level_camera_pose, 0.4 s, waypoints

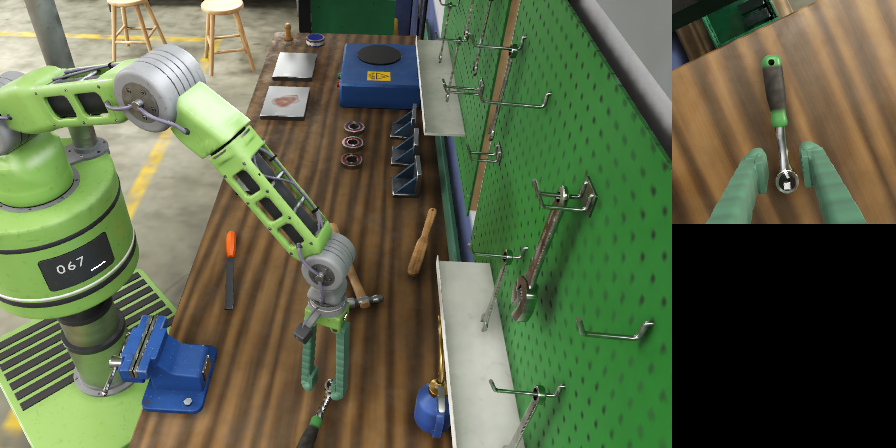R -20 1013 678, -3 100 -8, -93 0 36, 38. Camera 1093, 0 66 76, 100 0 0
R495753420497600492407500536038

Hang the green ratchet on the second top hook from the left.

R495768418497600492407500537038
